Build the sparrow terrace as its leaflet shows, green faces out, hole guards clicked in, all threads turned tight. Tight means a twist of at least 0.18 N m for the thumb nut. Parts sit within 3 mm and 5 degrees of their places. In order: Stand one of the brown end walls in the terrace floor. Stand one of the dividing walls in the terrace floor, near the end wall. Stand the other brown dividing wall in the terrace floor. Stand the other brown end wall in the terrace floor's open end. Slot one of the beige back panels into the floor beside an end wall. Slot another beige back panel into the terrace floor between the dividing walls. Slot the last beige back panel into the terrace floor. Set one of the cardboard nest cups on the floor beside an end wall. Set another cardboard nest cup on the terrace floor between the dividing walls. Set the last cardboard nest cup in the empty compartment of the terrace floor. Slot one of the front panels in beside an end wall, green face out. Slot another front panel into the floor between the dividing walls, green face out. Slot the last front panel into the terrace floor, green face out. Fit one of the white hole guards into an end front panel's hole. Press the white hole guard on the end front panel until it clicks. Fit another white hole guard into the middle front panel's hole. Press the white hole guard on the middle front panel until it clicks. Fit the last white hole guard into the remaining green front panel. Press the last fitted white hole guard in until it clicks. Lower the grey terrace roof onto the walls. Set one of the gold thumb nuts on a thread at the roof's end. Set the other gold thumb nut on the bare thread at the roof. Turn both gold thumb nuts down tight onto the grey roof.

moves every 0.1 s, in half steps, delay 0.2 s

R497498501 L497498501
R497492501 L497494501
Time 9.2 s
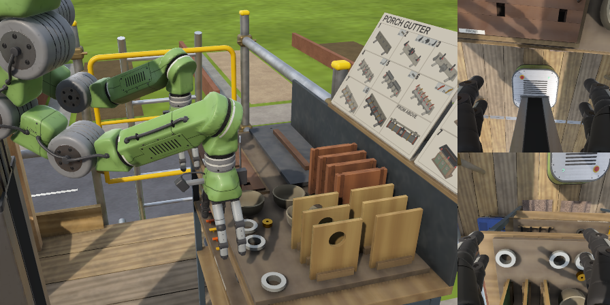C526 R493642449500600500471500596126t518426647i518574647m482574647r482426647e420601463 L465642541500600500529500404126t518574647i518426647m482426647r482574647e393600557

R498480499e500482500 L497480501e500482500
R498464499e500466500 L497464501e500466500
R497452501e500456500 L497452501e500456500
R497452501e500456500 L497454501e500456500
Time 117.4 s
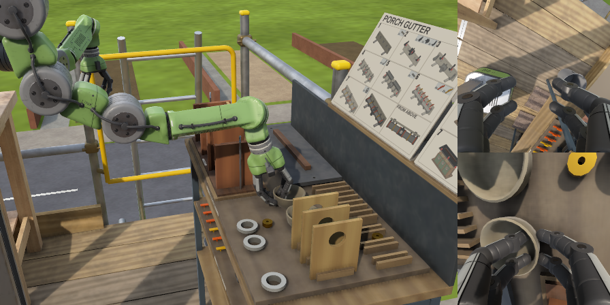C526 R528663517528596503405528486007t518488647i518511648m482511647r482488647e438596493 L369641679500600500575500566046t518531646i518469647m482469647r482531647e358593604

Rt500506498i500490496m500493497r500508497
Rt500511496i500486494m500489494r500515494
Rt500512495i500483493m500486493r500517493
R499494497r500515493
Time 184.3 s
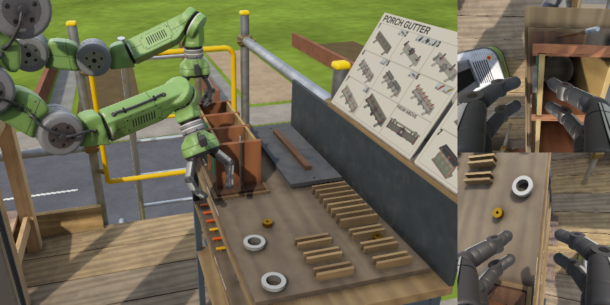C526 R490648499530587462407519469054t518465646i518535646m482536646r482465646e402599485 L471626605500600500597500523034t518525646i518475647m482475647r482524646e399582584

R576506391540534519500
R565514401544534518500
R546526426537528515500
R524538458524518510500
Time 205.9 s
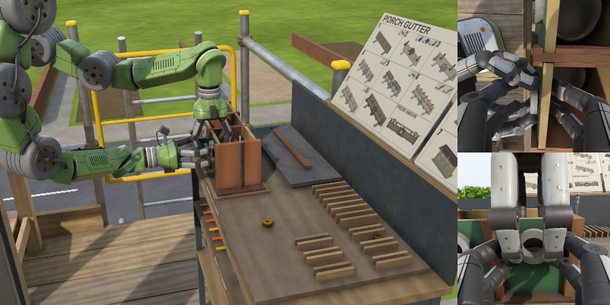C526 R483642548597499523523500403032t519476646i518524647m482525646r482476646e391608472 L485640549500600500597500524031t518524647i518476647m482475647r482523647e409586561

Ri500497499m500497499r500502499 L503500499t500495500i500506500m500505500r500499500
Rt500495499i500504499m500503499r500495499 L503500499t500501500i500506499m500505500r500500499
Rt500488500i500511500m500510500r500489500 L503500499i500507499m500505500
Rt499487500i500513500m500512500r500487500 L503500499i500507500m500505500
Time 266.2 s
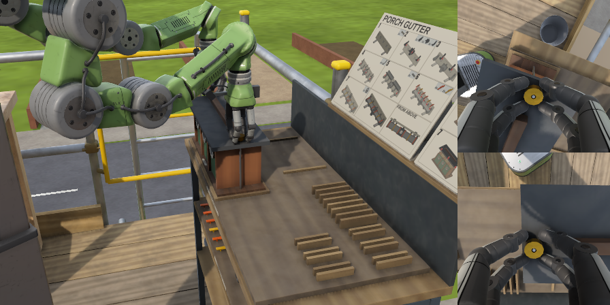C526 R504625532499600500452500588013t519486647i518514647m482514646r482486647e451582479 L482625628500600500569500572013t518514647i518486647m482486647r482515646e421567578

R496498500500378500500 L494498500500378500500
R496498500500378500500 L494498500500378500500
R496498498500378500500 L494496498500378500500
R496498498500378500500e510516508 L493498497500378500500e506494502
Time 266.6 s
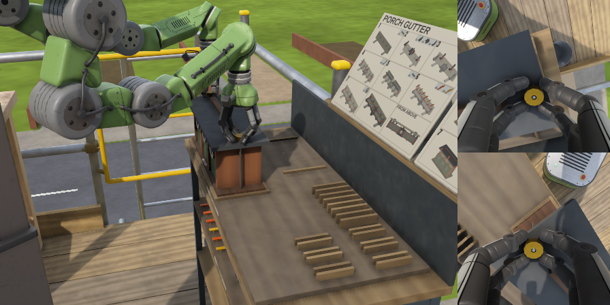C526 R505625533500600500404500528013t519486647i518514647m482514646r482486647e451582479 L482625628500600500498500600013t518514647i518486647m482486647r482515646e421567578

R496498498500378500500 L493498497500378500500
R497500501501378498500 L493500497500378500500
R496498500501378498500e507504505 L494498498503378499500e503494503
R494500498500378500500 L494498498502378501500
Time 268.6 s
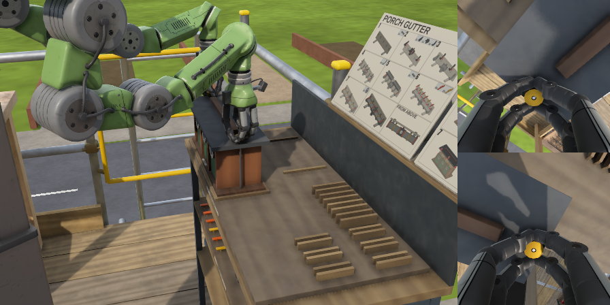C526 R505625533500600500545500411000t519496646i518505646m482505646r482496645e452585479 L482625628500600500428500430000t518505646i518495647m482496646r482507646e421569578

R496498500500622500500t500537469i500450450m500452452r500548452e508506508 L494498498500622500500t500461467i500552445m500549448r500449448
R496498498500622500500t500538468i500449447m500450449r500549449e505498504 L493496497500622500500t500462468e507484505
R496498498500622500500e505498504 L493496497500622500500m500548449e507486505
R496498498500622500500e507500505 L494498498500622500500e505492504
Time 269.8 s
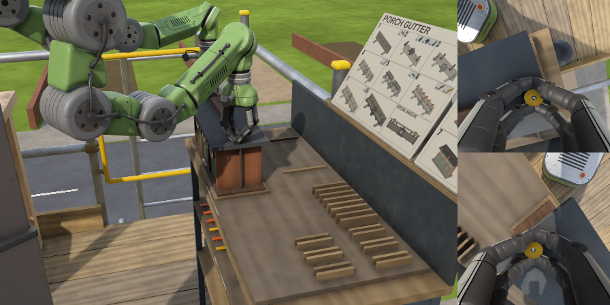C526 R505625533500600500414500552000t519497645i518505646m482505645r482497645e453590481 L481625628500600500523500597000t519503645i518495647m482498645r482506646e421565578

R496498498500622500500 L494496498500622500500
R496498498500622500500 L494496498501622498500
R496498498500622500500 L494496498501622498500e504492502
R496498498500622500500 L494498498500622500500e505500504
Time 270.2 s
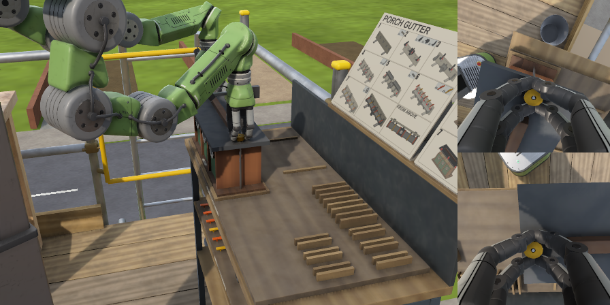C526 R505625533500600500487500599000t519497645i518505646m482505645r482497645e453591481 L481625628499600500590501543000t519503645i518494647m482498645r482506646e421561578

R496498498500622500500 L494498498500622500500
R494498498500622500500 L494498498500622500500e505496504
R494498498500622500500i500449448m500451450r500548450 L493496497500622500500t500464470i500552446m500548451r500449450
R496498498500622500500t500528480i500458465m500459467r500539467e502482501 L493496497500624500500t500473480i500543463m500539467r500458466e506496507
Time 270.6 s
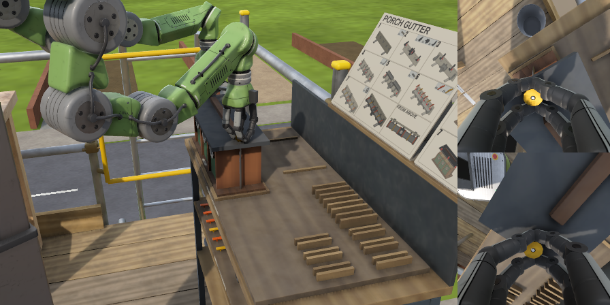C526 R505625533500600500569500572000t519497645i518505646m482505645r482497645e453591481 L482625628500600500590501457000t519503645i518495647m482498645r482506646e421561578

R496498498500606500500t500507494i500484489m500484490r500514490e502482501 L494498498500606500500t500493495i500517489m500513491r500483490e508496506
R496498498500522500500t500491501i500506500m500506500r500492501 L494498498500522500500t499509502i500494499m500491501r500505500
R496498498500434500500t499490502i500510501m500509501r500489502 L494498498500434500500t499510502i500491500m500488501r500508500
R496498500501388498500i500509501r500491502 L494498500500388500500r500508501
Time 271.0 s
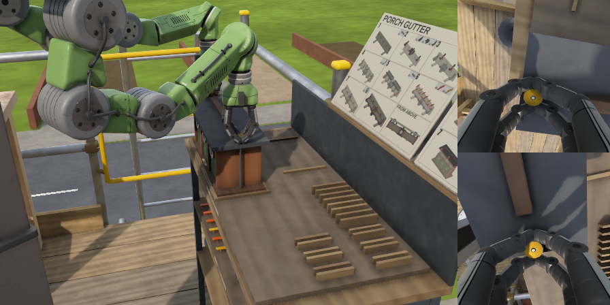C526 R505625533500600500600500504000t519495645i518505646m482506645r482496645e453588480 L482625628500600501534501406000t519505645i518495646m482496645r482506646e421561578

R494498500501378498500i500507501r500494501 L492498499501378498500t500505501i500493501
R496498500500378500500i500503500 L493498497501378498500i500497500
R496498498500378500500i500501500 L493500497500378500500i500499500
R496498498500378500500e503490503 L494500498500378500500
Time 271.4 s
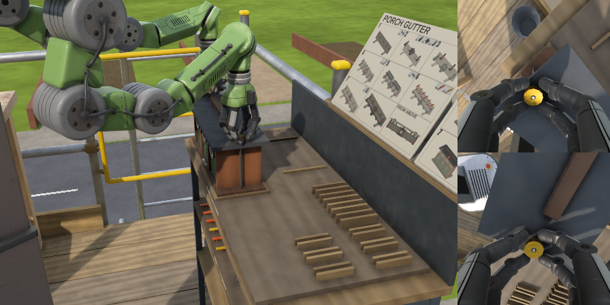C526 R504625533500600500558500581013t518486647i518515647m482514647r482486647e452584479 L482625628500600501595500469013t518514647i518486647m482485646r482514647e421565578

R496500498500378500500e507500505 L494498498500378500500e506502502
R497498501500378500500e508502508 L494500498500378500500e505492504
R497496501500378500500e508502508 L494498498501378498500e505488504
R496500498500380500500e507502505 L493500497500378500500
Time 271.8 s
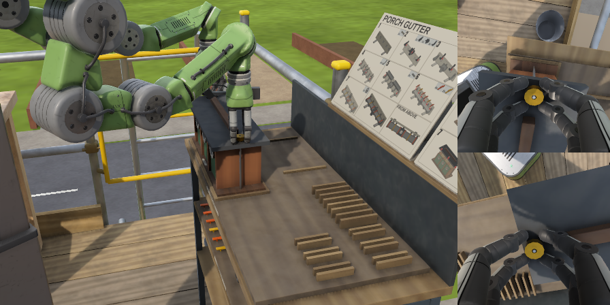C526 R505625533500600500484500599013t518486647i518515646m482514647r482486647e451583479 L482625628500600500589500545013t518515647i518485646m482485646r482514647e421567578

R496500498500380500500e507502505 L493498497500378500500e507496505
R496500498500378500500 L494496498500378500500
R497496501501378498500 L494498498500378500500
R496500500500378500500 L494500498500380500500
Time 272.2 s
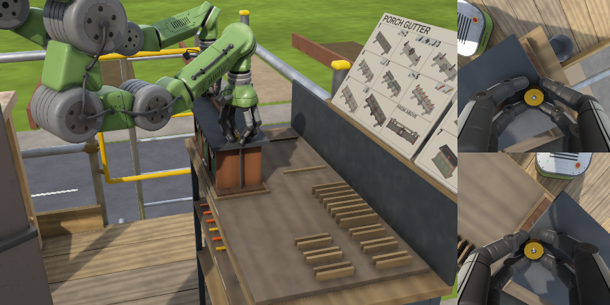C526 R505625533500600500413500549013t518486647i518515646m482514647r482486647e452583479 L481625628500600500520500598013t518515647i518485646m482485646r482514647e421567578

R496498500500378500500e508512508 L494498498501378498500e505494504
R494498498500378500500 L494498498501378498500
R496498498500378500500 L494498498500378500500
R496498498500378500500 L494498498500378500500
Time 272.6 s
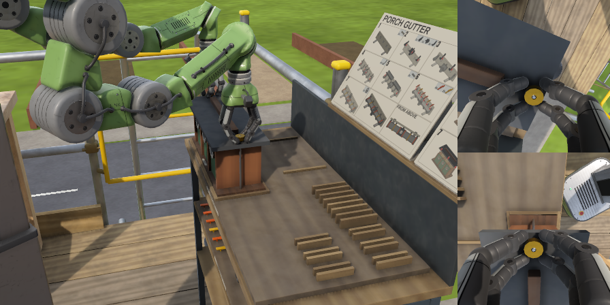C526 R505625533500600500407500463013t518486647i518515646m482514647r482486647e451581479 L482625628500600500436500577013t518515647i518485646m482485646r482514647e421568578

R496500498501378498500 L494498498500378500500
R496500498501378498500 L493498497500378500500
R496498500500378500500 L493498497500378500500
R496498500500378500500 L494498498501378498500
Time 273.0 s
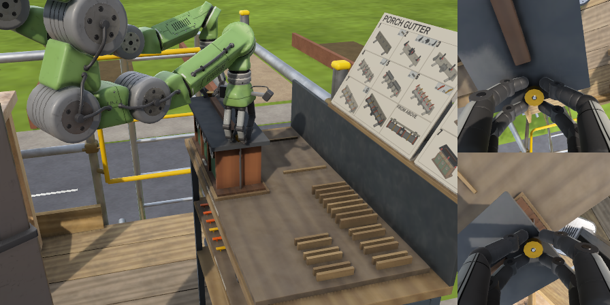C526 R505625533500600500471500404013t518486647i518515646m482514647r482486647e451579478 L482625628500600500400500498013t518515647i518485646m482485646r482514647e422569578

R498500499500378500500t500504500i500497500m500497500r500503500 L494498500501378498500t500496500i500503500m500502500r500497500
R496500498500378500500t500506500i500495500m500495500r500505500 L494498500500378500500t500494500i500505500m500504500r500495500
R496498498500388500500t500506500m500495500e511528509 L494498498500388500500m500504500r500495500e507486505
R496498500500428500500t500506500i500495500m500495500r500505500 L494498498500428500500t500494500i500505500m500505500r500495500
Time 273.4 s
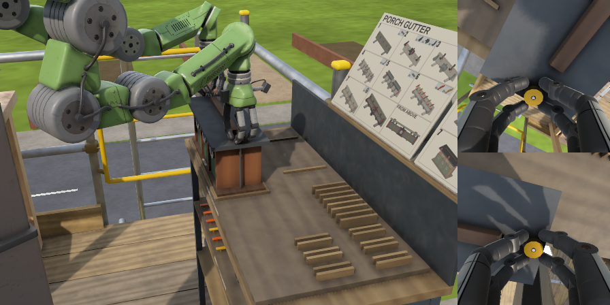C526 R505625533500600500557500418010t518488647i518514647m482513647r482487647e451579478 L481625628500600500439500421010t518513647i518486647m482486646r482513647e421571579

Rt500501499i500495500m500495500r500505500 L494498498t500494500i500505500m500505500r500495500
R496498498500496500500i500495500m500495500r500505500 L494498498500496500500i500505500m500505500r500495500
Rt500502499i500499499m500499499r500501499 Li500505500m500505500
Rt500519491i500478487m500477486r500523486 Lt500492496i500510495m500509496r500490495
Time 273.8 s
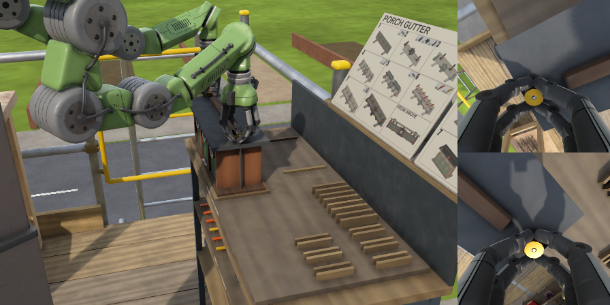C526 R505625533500600500586500449000t518493647i518508647m482508647r482492647e451582479 L482625628499600500478500402000t518506647i518492647m482491647r482508647e422570579

R496500498500508500500t500528484i500466476m500465475r500534475 L494498498501508498500t500480489i500527484m500525485r500473484
R496500498500550500500t500521488i500473483m500472483r500527483 L494500498501550498500t500470479i500539470m500538471r500461470
R496500498500594500500t500524485i500468479m500468478r500531479 L494498498500594500500t500469478i500541467m500539469r500459467
R496498498500616500500t500527482i500466475m500463473r500536474 L494498498500618500500t500467474i500545461m500541464r500456461
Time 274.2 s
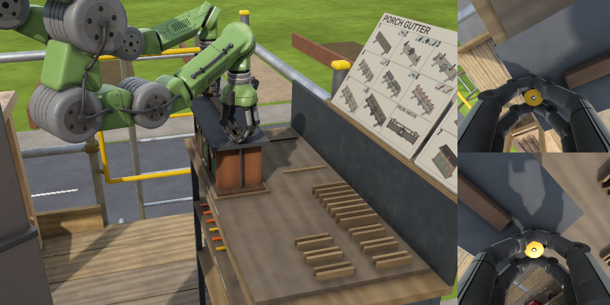C526 R504625533500600500578500437000t518497645i518504644m482505645r482496645e451583479 L481625628500600500464500407000t518503646i518494646m482495645r482505646e421571579

R496498498500622500500t500530478i500462469m500459467r500540468 L494496498500624500500t500464471i500548455m500544459r500453456
R496498498500624500500t500534474i500458463m500456461r500543462e508508508 L494496498500622500500t500462467i500550449m500547452r500450449e507486503
R496498498500624500500t500536470i500455457m500453455r500546456e507498505 L494496498500622500500t500464468m500547453e505490504
R496498498498622499500t499538468i500453454m500452452r500546454e507498505 L494496498500622500500
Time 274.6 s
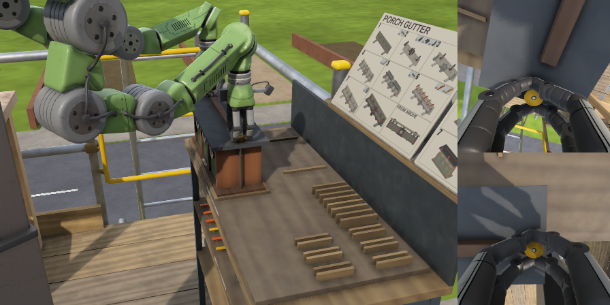C526 R505625533500600500513500401000t519496646i518504644m482505645r482497644e452586480 L482626628500600500409500457000t519501645i518494646m482496644r482505646e421570578

R496498498498622499500e506502507 L494496498500622500500e506484502
R496498498500620500500 L493498497500622500500
R496498498500622500500 L493500497500622500500t499464469
R496498498500622500500t500538467 L493498497500622500500
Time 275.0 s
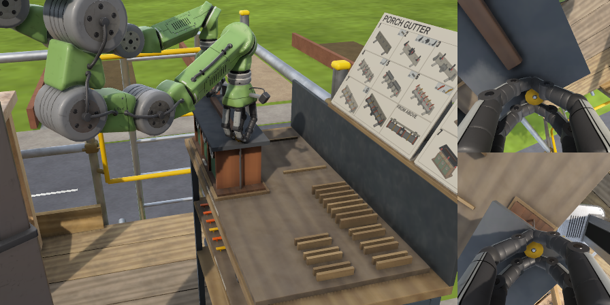C526 R505625533500600500423500436000t518496646i518504644m482504645r482498643e452587480 L482625628500600500416500554000t519501644i518493646m482497644r482505645e421569578

R496498498500622500500 L493498497500622500500
R496498498498622499500 L494498500500622500500
R496498498498622499500 L494498500500622500500
R496498498500622500500m500451451 L494498500500622500500
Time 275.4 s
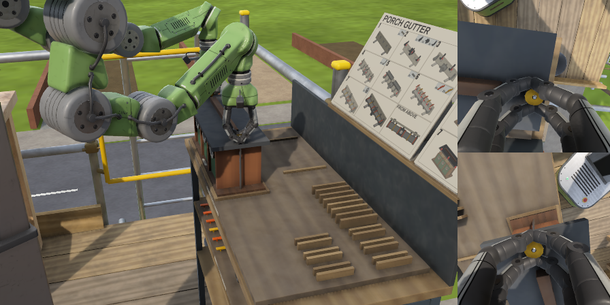C526 R505625533500600500400500509000t519496646i518504644m482505645r482498643e453590481 L482625628500600500478500598000t519501644i518493646m482497644r482505645e421568578

R496498498500620500500 L494498498500622500500i500552448
R496498500500622500500 L494498498500622500500
R496498500500622500500m500451450 L494498498500622500500
R496498498500622500500 L496498498500622500500
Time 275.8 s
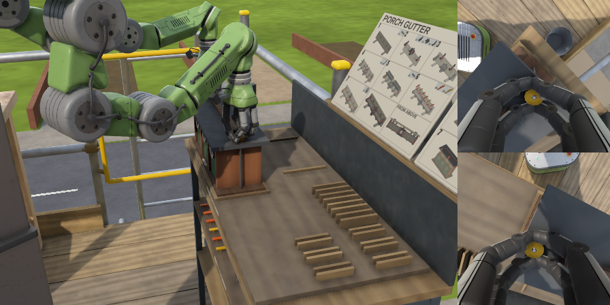C526 R505625533500600500445500583000t519496646i518504644m482506646r482498643e453591481 L481625628500600500563500578000t519501644i518493646m482496644r482505645e421565578

R496498498500622500500 L496498498500622500500
R496498500500622500500r500544455 L494498498500622500500e506488502
R496498500500622500500m500451450 L494498498500622500500
R496498500500622500500 L494498498500622500500e505498504
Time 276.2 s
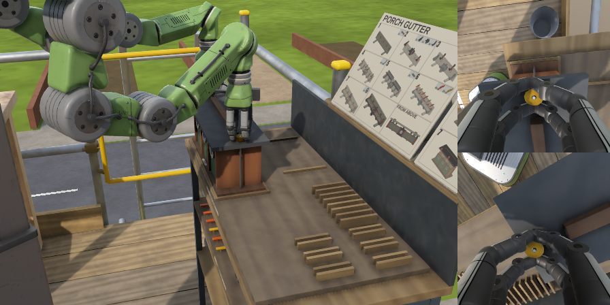C526 R505626533500600500542500591000t519496646i518504644m482506646r482499643e453591481 L481625628499600500599501488000t519501644i518493646m482497644r482505645e421561578

R496498498501622498500t499538468i500454455m500451451r500544457 L494498498498622499500i500551449m500546455r500451451
R496498498501622498500t500529478i500462469m500459466r500535471 L494498498498622499500t500474480i500543465m500537469r500460466e505498504
R498498499500604500500t500508494i500486492m500483490r500511494 L495498496500606500500t500495495i500518489m500513492r500484490
R498498499500522500500t500492501i500508502m500505500r500489503 L495498496501524498500t500511501i500496499m500492501r500507500
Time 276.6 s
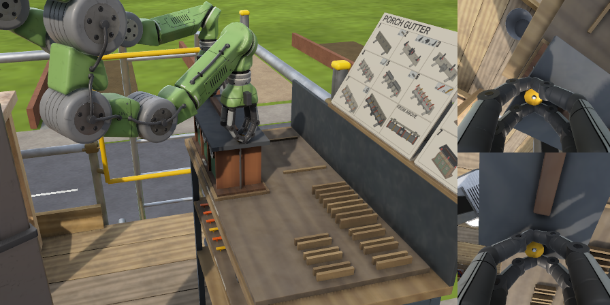C526 R504625533500600500594500535000t519496646i518504644m482506646r482499643e453591481 L481625628499600500562500422000t519501644i518493646m482496644r482505646e421561578

R496498498500434500500t499491501i500511503m500507500r500487504 L495498496501432498500t499512502i500492500m500490502r500509501
R496498498500388500500 L494498498500388500500i500492501
R496498500500378500500i500507502r500492502 L494498498500378500500m500493502
R496498500500378500500t500499500 L494500500500378500500m500497501
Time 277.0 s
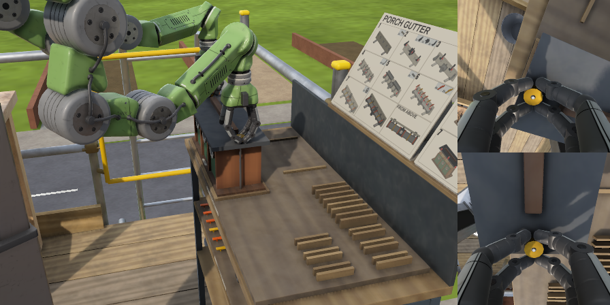C526 R505625532500600500588500548009t518487647i518512646m482512646r482489646e453589480 L482625628500600500572501431009t518513646i518488646m482488646r482512646e421563578

R496498500500378500500i500501500e499470497 L494500500500378500500
R496500498500378500500 L494498498501378498500
R496498498500380500500e503494503 L493498497501378498500e502506501
R496500498500380500500 L491502496500378500500e504510502
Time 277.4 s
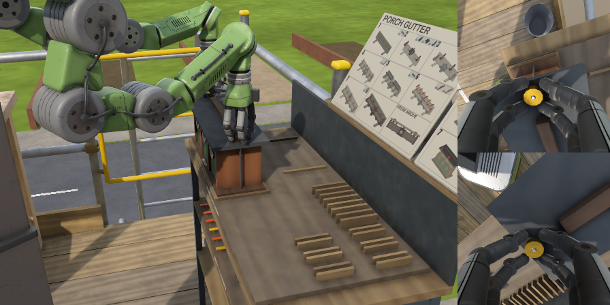C526 R505625533500600500528500596013t518486647i518514647m482514647r482485647e452584479 L482625628500600500600500502013t518514647i518486646m482485647r482514646e422565579

R497498501502378501500 L496496498500378500500e507506505
R498498499500378500500 L496498498500378500500
R498498499501380498500 L494498498500380500500
R496498500501378498500 L494498498500378500500
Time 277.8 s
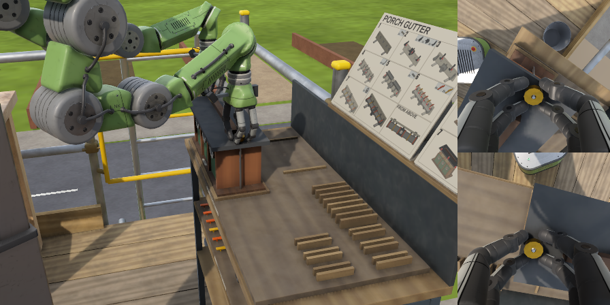C526 R505626533499600500443500582013t518486647i518514647m482514647r482485647e451582479 L482625628500600500561500580013t518514647i518486646m482485647r482514646e421568578

R494498500500378500500 L493498497500378500500
R496500498500378500500 L493498497500378500500
R498500499500378500500 L494498498500378500500
R496498498500378500500 L494498498500378500500
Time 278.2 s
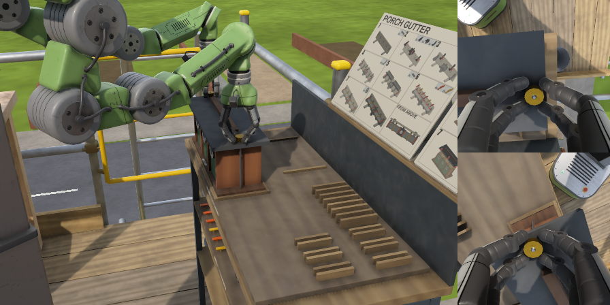C526 R505625533500600500400500496013t518486647i518514647m482514647r482485647e451579478 L481625628500600500465500594013t518514647i518486646m482485647r482514646e422571579

R496498498500378500500 L494498498500378500500
R496498498501378498500 L494500500500378500500
R496498500501378498500e511536511 L494498500503378499500e505488504
R496500500500378500500e512536512 L494496498503378499500e502486501
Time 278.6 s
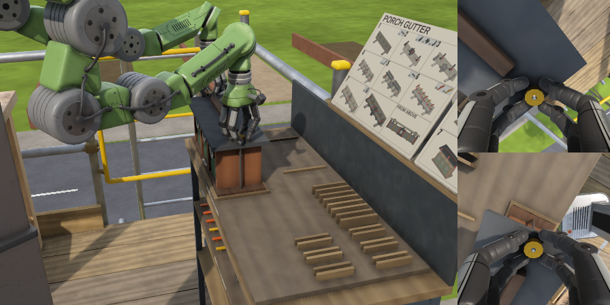C526 R505625533500600500441500419013t518486647i518514647m482514647r482485647e451579478 L482626628499600500405499531013t518514647i518486646m482485647r482514646e422571579

R496500500500378500500e510516508 L493498495501378498500e504490502
R496500498500378500500 L493500497498378499500
R496498498500378500500t500503500i500497500m500497500r500503500e505498504 L494500500500378500500t500497500i500502500m500503500r500498500e504488506
R496498498500378500500t500505500i500495500m500495500r500505500e507500505 L494496498501378498500t500495500i500504500m500505500r500495500e505502504
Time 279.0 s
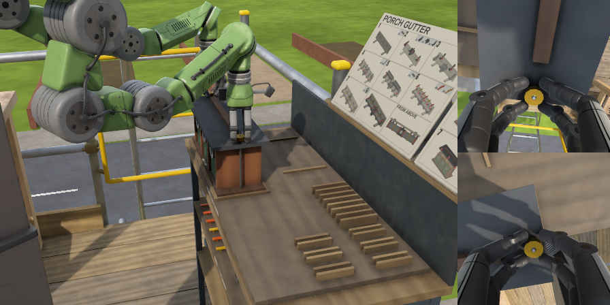C526 R505626533500600500526500404013t518486647i518514647m482514647r482485647e451583479 L481626628499600500416500445013t518514647i518486646m482485647r482514646e422570579

R496498500500384500500t500505500i500495500m500495500 L494498498501386498500m500505500
R496498498500426500500t500505500i500495500m500495500r500505500 L494498498500426500500t500495500i500504500m500505500r500495500
Rt500505500i500495500m500495500r500505500 Lt500495500i500504500m500505500r500495500
R496500498500496500500t500505500i500495500m500495500r500505500 Lt500495500i500504500m500506500r500495500
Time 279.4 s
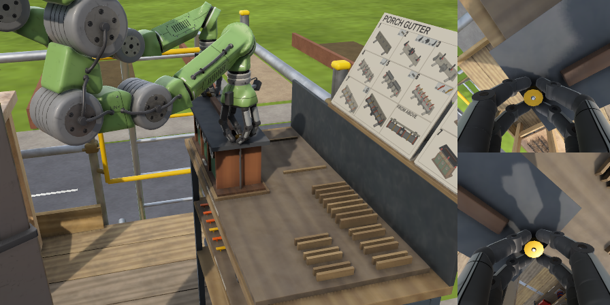C526 R505625533500600500584500445004t518491647i518510647m482510647r482489647e451582479 L482625628500600500473500404005t518510647i518489646m482489647r482510647e422572579

Rt500501499i500498499m500498499r500502499 Li500504500
Rt500515492i500479489m500479489r500520489 Lt500499500m500502499r500499499
Rt500523487i500468480m500469481r500531481 Lt500487493i500518490m500520489r500480489
Rt500522488 Lt500476485i500533478m500535476r500465477
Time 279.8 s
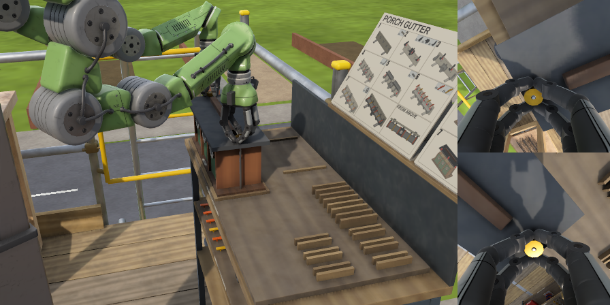C526 R505625533500600500586500450000t518494646i518506646m482506646r482494646e451582479 L482625628499600500478500402000t518506647i518492647m482493648r482507647e422571579

Rt500523485i500468477m500466476r500534477 Lt500469477i500542466m500543465r500457465
R498500499t500527482i500463472m500463472r500536473 Lr500457465
Rt500529480i500461469m500460468r500538470 Li500540468
Li500540467
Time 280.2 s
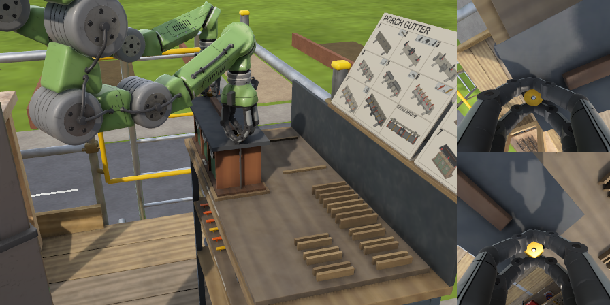C526 R505625533500600500586500450000t519497645i518503645m482504645r482497645e451582479 L482626628499600500478500402000t518503645i518494645m482498645r482505646e422571579

Rt499532476i500458463m500457462r500541464 Lt500473481i500538470m500538469r500460468
Rt499529479i500461469m500461468r500537470
R496498498500526500500t499534474i500456460m500455459r500543461 L494498498500526500500i500539470
R496500498500574500500 L494498498500574500500t500474482
R498500499500610500500t500529480i500462470m500460469r500537471 L494498498500608500500
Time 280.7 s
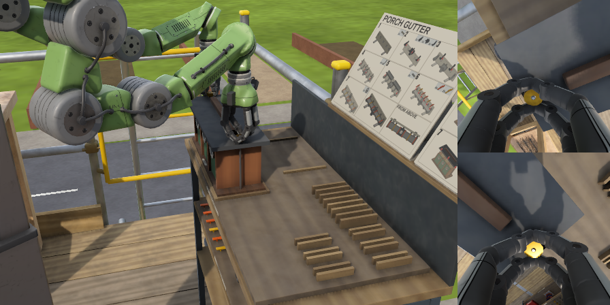C526 R505625533500600500585500448000t519497645i518503645m482504645r482498644e451582479 L481626628499600500476500403000t518501644i518495645m482498645r482505646e422571579

R496498498500620500500t500531478i500460467m500458466r500539468 L494498498500620500500t500470478i500543464m500541464r500455462
R496500498500622500500t500534474i500456460m500455459r500542462 L494498498500622500500t500467474i500546457m500545457r500452455
R498500499500622500500t499537469i500453453m500452451r500545455e508510508 L494498498498622499500t500464469i500549450m500547450r500449447e504490500
R498500499498622499500t499539467i500452450m500450448r500546452e507500505 L494498498498622499500t500466470e504490506
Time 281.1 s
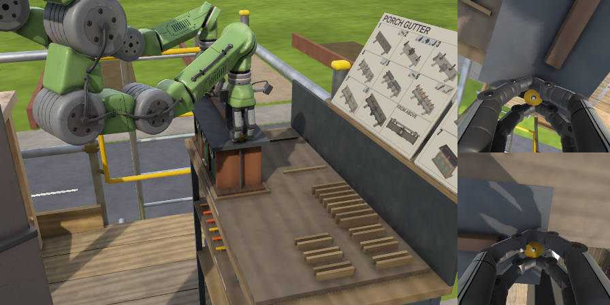C526 R505625533500600500524500403000t519496646i518503645m482504646r482498644e452585480 L481626628499600501415500447000t518502644i518494646m482498645r482506646e422571578

R496500498498622499500r500546453 L494498498500624500500m500547451
R498498499500622500500t500539467 L494498498500622500500t500467471
R498498499500622500500 L495498496500622500500t500467472i500550450r500449448
R496498498500622500500 L495498496500622500500
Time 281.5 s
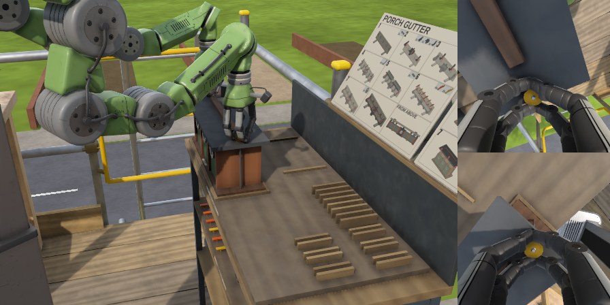C526 R505626533500600500439500421000t519495646i518503645m482505646r482498644e453588480 L481626628500600500406500534000t518500643i518493646m482498645r482506646e421571578

R496500498500620500500 L495498496500622500500
R498500499500622500500m500449447 L495498496499622502500
R496498498500622500500 L495498496500622500500i500551449
R496498498500622500500 L495498496500622500500
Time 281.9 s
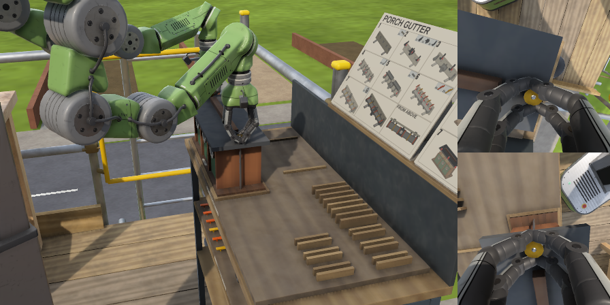C526 R505626533500600500400500510000t519495646i518503645m482506647r482498643e453591481 L481626628500600500478500598000t518500643i518492646m482498645r482506646e421568578

R496498498500622500500 L494498498500622500500
R496498498500622500500 L494498498500622500500
R496498498500622500500 L494498498500622500500
R496498498500622500500 L494498498500622500500
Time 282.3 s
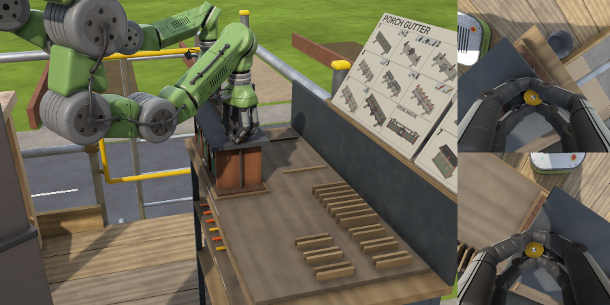C526 R505626533500600500436500577000t519495646i518503645m482506647r482498643e453591481 L482626628500600500554500584000t518500643i518492647m482498645r482506646e421566578

R498498499500622500500 L494498498500622500500
R498498499500622500500 L494498498500622500500
R496498498500622500500 L494498498500622500500e503492503
R498498499500622500500 L494498498500622500500
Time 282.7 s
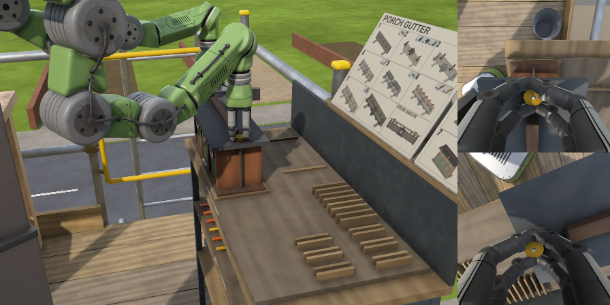C526 R505626533500600500531500595000t519495646i518503645m482506647r482498643e453591481 L482626628499600500600501500000t518500643i518492647m482498645r482506646e421562578

R498498499500622500500 L494498498500622500500e503500503
R496498498500622500500t499536471i500455457m500451453r500543460 L494496498500622500500t500470476i500549454m500544457r500452454
R496498498500622500500t499521486i500472480m500468477r500526482e500482500 L494498498500622500500t500486490i500532478m500527480r500469478e505492504
R498498499500568500500t499499498i500500498m500497496r500499499 L494498498t500507501i500505496m500499498r500497496
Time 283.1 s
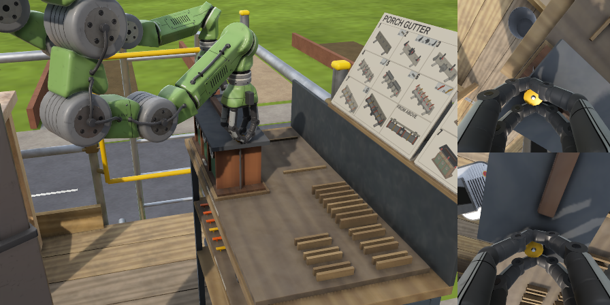C526 R505626533500600500594500535000t519495646i518503645m482506647r482498644e453591481 L482626628499600501562501422000t518500643i518492647m482498645r482506646e421562578

R498498499501474498500t500491501i500511502m500508500r500487503 L494498498500474500500t500514503i500494500m500488502r500508500
R496500498501406498500 L494498498500404500500t500512503
R496500498500382500500t500494501 L494498498501380498500
R496498500500378500500t500498500i500505501 L494498498501378498500
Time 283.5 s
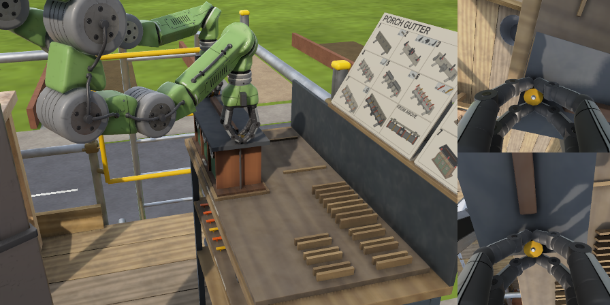C526 R505625533500600500596500527002t518489646i518508645m482510646r482492645e453588480 L482626628499600500555501417002t518509645i518491646m482492645r482509645e421562578

R496498500500378500500e501488503 L492500499500378500500
R496498500500378500500i500501500e505498504 L492498499500378500500i500499500e505504504
R496500498500378500500 L494498498501378498500
R498498499500378500500e507500505 L494496498501378498500e504498502
